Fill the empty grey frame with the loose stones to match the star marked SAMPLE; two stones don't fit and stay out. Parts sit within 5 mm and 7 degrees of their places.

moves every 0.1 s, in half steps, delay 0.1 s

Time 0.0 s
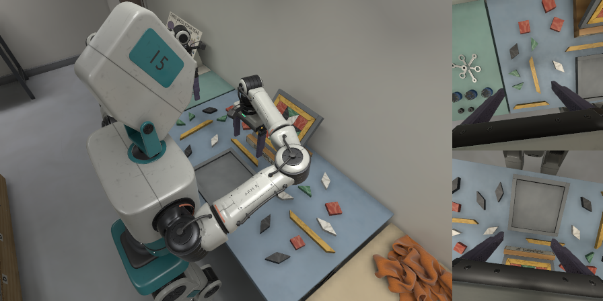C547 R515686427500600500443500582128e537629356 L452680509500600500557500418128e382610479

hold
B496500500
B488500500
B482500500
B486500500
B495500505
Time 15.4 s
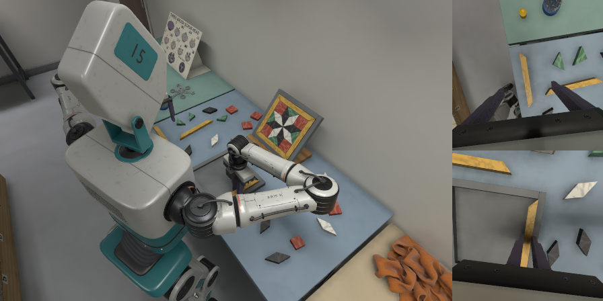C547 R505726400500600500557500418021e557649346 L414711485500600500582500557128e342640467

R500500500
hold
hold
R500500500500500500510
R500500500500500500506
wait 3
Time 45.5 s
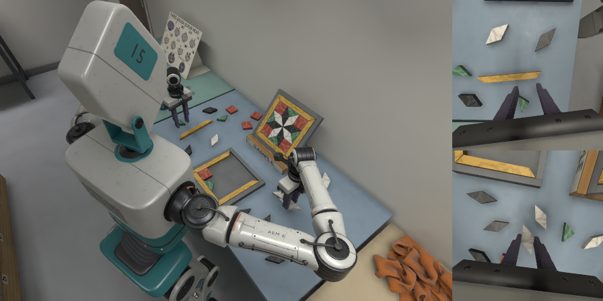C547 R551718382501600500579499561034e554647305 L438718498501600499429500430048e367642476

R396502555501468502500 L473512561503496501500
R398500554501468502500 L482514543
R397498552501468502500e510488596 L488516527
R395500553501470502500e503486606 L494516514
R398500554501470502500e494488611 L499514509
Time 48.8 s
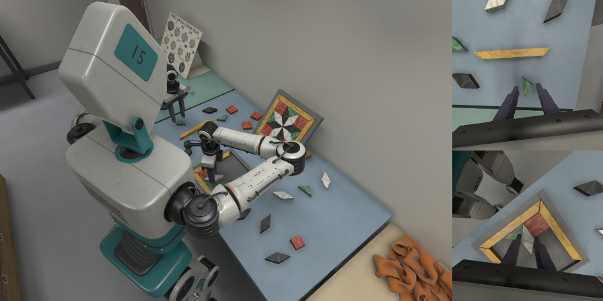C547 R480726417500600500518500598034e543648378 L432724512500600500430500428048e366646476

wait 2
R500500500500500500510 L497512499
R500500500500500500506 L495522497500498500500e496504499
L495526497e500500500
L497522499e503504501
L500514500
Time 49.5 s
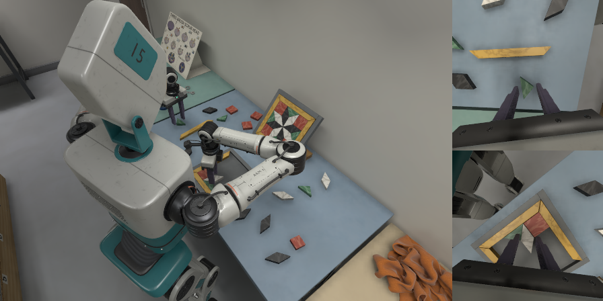C547 R480726417500600500518500598042e543648378 L431728511500600500431500428048e366647476

R500496500 L501508502500500500482
R500488500
R504478499500498500500
R514472491500494500500
R526472483500490500509
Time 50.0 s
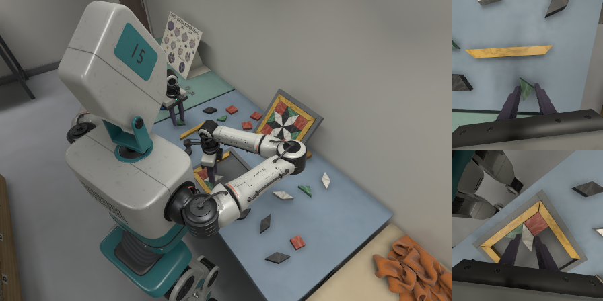C547 R480723417500600500517500599040e543647377 L431730511500600500431500428033e366648477

R544478473500484500500 L499500498500500500495
R559486460500478500500 L500500500500500500495
R572492449500472500500e543490411
R582496440497468499500 L500496500
R581498432497468499500 L500482500
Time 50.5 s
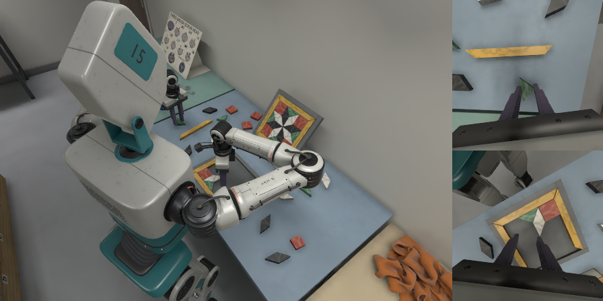C547 R494718408500600501499499600049e552644361 L431730511500600500431500428033e366648477

R578500429500468500500 L501466497
R575500425500466500500 L510456484500494500500
R572500422497466499500 L520456470500484500500
R568500419497466499500 L531466454500476500500
R564502418497468499500 L542480436500468500500
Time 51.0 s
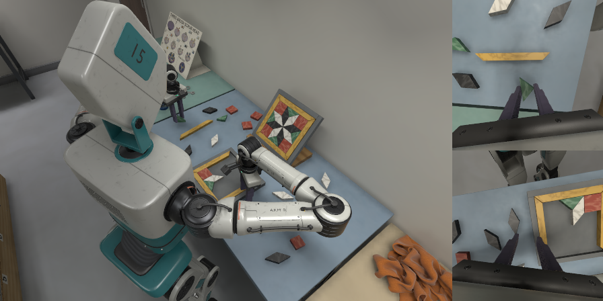C547 R513718390499600501471499596049e558646326 L432722509500600500434500425033e365645476

R553504424497472499500 L553488418500458500500e527488504
R544506435499476498500 L560492407498452501500e537484505
R533512452499480498500 L564498404498452501500e548490506
R522516464497486499500 L565500403500452500500e558492504
R514516479497492499500 L565500403499450498500e559490502
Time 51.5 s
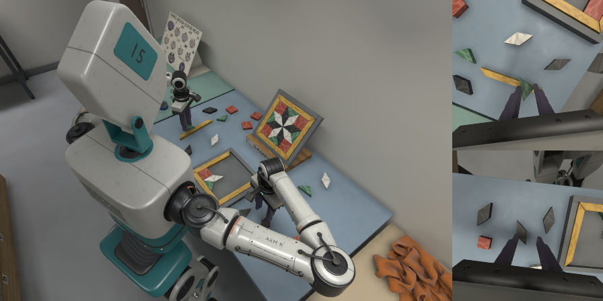C547 R529719369500600501445499584049e550649297 L448718486500600500469500405033e374641477

R509516489499496498500 L564498404497450499500e569492499
R504514494500498500500 L563500402498450501500e572492496
R501510497 L563500402498450501500e581496491
R501506497 L564500404499450498500e581492484
R500504500 L562500406499450498500
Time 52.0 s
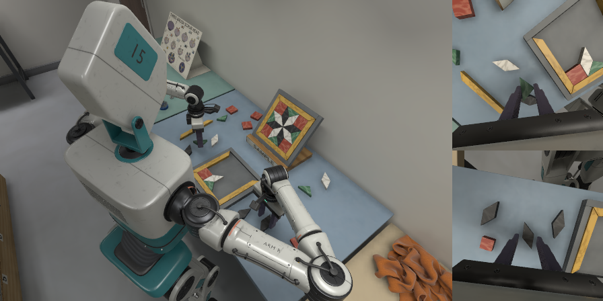C547 R531723366500600500441500581049e548650293 L466718459499600500516500401033e394639476

L555502415499456498500
L546506428497464499500
L535510447497472499500
L526512462500480500500
L515512476500488500500
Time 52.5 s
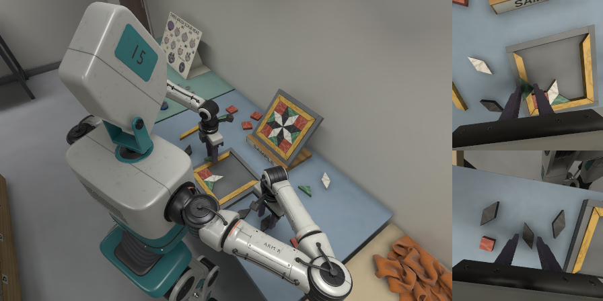C547 R531724366500600500441500581049e548650293 L480719437500600500552500414033e414639471

L509512489499494498500
L505508496499496498500
L501506497
hold
hold
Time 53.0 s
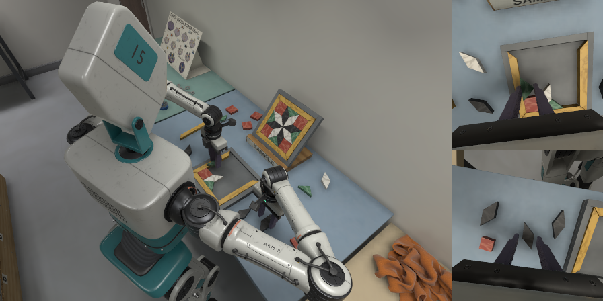C547 R531724366500600500441500581049e548650293 L482722434500600500558500418033e417640469

L500500500
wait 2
L499502498
L499504498
L499506498
L500506500
L500508500
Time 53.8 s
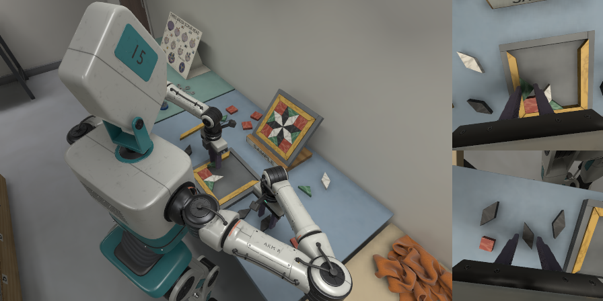C547 R531724366500600500441500581049e548650293 L482723433500600500558500418033e417641469

L500508500
L501508502
L499508503
L499506503
L498504501
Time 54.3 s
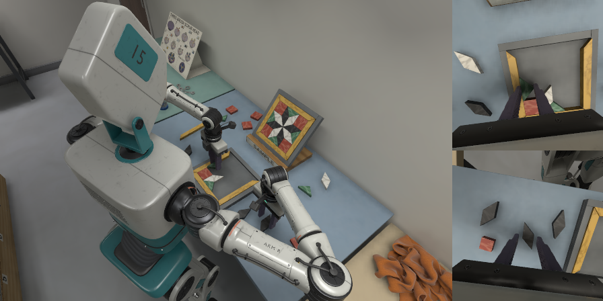C547 R531724366500600500441500581049e548650293 L482725434500600500558500418033e417642469

L500502500
hold
L500500500
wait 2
R498510501500498500500 L500500500500500500510
R499522503 L500500500500500500507
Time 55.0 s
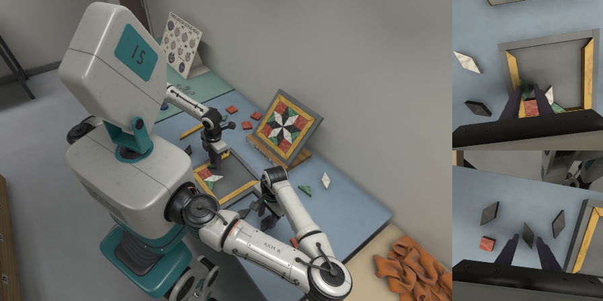C547 R531724366500600500441500581049e548650293 L482726434500600500558500418033e417643469

R499526503
R500522500
R500514500
R500508500500500500481 L500498500
L500488500
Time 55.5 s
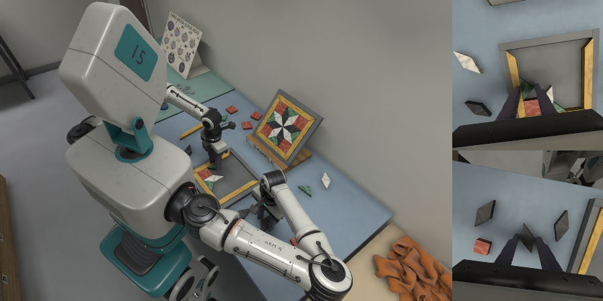C547 R531729366500600500441500580049e549651294 L482726434500600500558500418040e417643469

L499478503
L493472517e487476504
L486470534500498500495e472478511
L478478555e457490518
R500500500500500500494 L470486577500498500500e446498522
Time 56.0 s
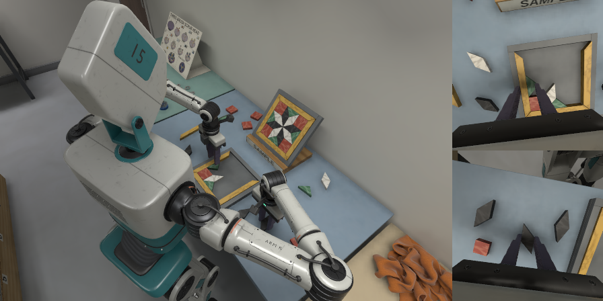C547 R531730366500600500441500580034e549650294 L480720437500600500558500419040e414639470

L462492596500496500500e434500523
R500496500 L457496606500494500500e431498520
R500482500 L454498611
R499466503 L455500613501496502500
R489458512500508500500 L453502614501494502500
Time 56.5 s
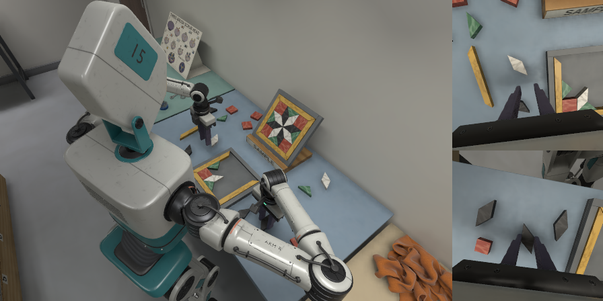C547 R531727366500600500441500580034e549650294 L469718467501600499561499421035e396639476

R479458526500520500500 L453502610
R465466543498532501500 L460504599503496501500
R453478557500544500500e536482591 L468508582503496501500e479500500
R442488573500556500500 L476512562
R432494583501562502500 L481514546502498499500
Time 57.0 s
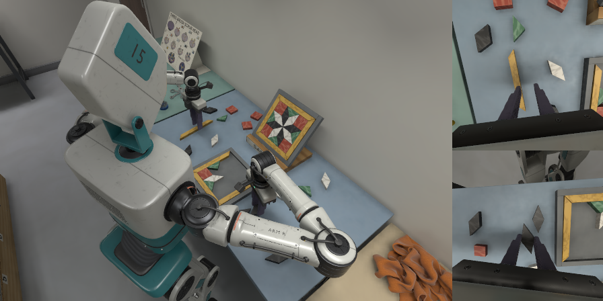C547 R522718377501600500466501594034e554647307 L457719494500600499564499423035e385641478

R429498586501566502500 L488516529
R429500586503568501500 L495516516
R429500586503568501500e484486633 L498514507
R430500588503566501500 L499510503
R430500588503566501500 L498506501
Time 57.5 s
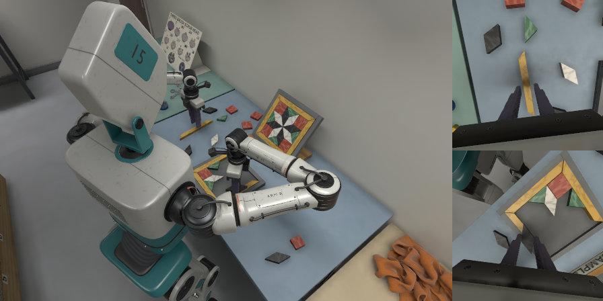C547 R502718401501600499528501596034e557644346 L455723499500600500565500424035e384643478

R431500585503566501500 L500504500
R439502577503560501500
R447506565503550501500
R461510548503538501500
R473512534502526499500
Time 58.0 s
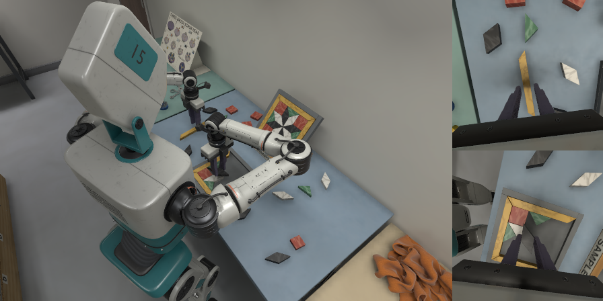C547 R486718420500600499572501570034e545644374 L455724499500600500565500424035e384644478

R486514521502516499500
R492512513502510499500
R496508506
R499506503
hold
